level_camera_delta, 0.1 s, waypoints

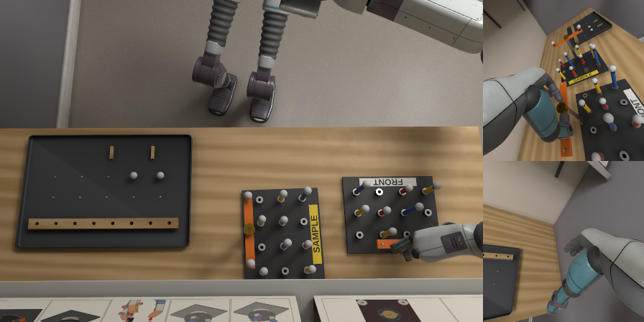R -646 837 318, 0 100 0, -47 0 -88, 119, tips 21 -14 152, 30 130 154, 6 130 155. L 393 1004 85, 0 100 0, 96 0 26, 18, tips 26 -31 133, 25 -85 136, 9 -55 86. Camera 1154, 0 96 27, 100 0 0

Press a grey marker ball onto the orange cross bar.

R500501500501499500500t500500500i500500500m500500500 L500485500500499500499t500500500i500499500m500500506
